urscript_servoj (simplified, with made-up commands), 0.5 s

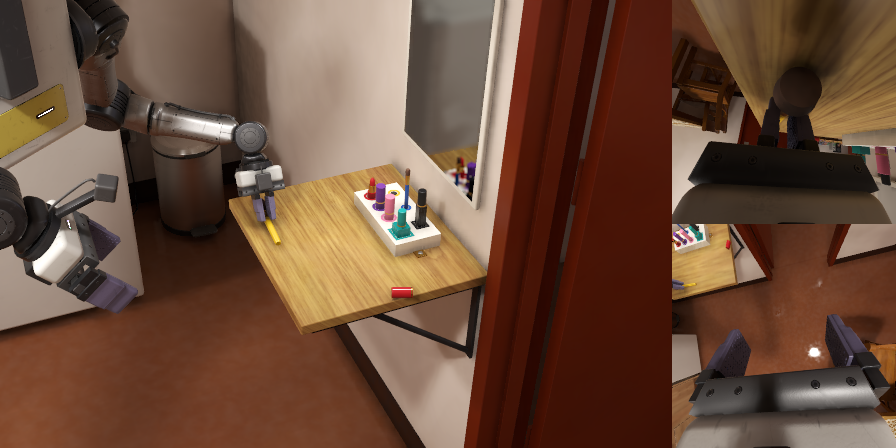R joints 59 55 -36 118 -93 79 2, 505 -226 1319, 38 56 -74, 80 -59 -4, 94. L joints -36 23 34 102 67 -69 -72, 210 493 862, 41 -32 -85, 62 79 0, 13. Torso joints 517. Base. Camera 1188 -824 2016, -42 69 -58, 85 52 1
right: servoj([1.0212, 0.9516, -0.6274, 2.0620, -1.6164, 1.3870, 0.0275])
right: rq_move(0)
left: servoj([-0.6285, 0.3952, 0.5940, 1.7738, 1.1613, -1.2043, -1.2519])
left: rq_move(219)
set_torso([0.517])
set_base([0.000, 0.000, 0.0000])

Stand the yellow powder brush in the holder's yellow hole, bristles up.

left: servoj([-0.6925, 0.4554, 0.6446, 1.9586, 1.0963, -1.2350, -1.1777])
left: rq_move(230)
set_base([0.000, 0.000, -0.0002])
